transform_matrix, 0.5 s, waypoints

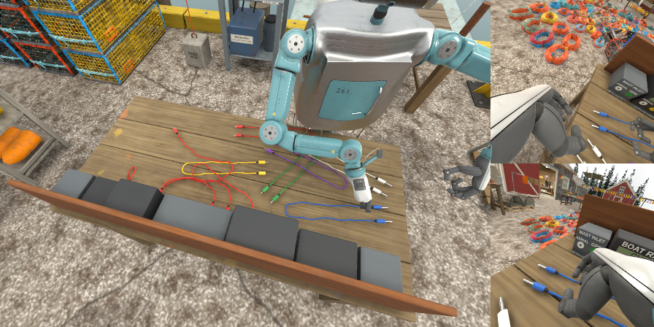R 480 56 884, 2 45 -89, 100 -6 0, 14, tips 17 27 106, 17 68 107, 6 43 74. L 453 280 981, -1 -83 -56, -74 -37 56, 14, tips 17 -26 106, 17 -68 108, 7 -43 74. Base. Camera 802 -362 1672, -51 -5 -86, -5 100 -3
right matrix: 0.053 0.998 0.024 0.480 0.889 -0.058 0.454 0.056 0.455 -0.003 -0.891 0.884; gripper: 0.014; thumb: 0.017 0.027 0.106; index: 0.017 0.068 0.107; middle: 0.006 0.043 0.074
left matrix: 0.673 -0.740 -0.011 0.453 -0.423 -0.372 -0.826 0.280 0.607 0.560 -0.563 0.981; gripper: 0.014; thumb: 0.017 -0.026 0.106; index: 0.017 -0.068 0.108; middle: 0.007 -0.043 0.074
base: 0.000 0.000 0.000

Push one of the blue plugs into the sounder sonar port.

right matrix: 0.024 1.000 0.014 0.482 0.890 -0.028 0.454 0.119 0.454 0.002 -0.891 0.817; thumb: 0.017 0.026 0.106; middle: 0.006 0.044 0.074
left gripper: 0.015
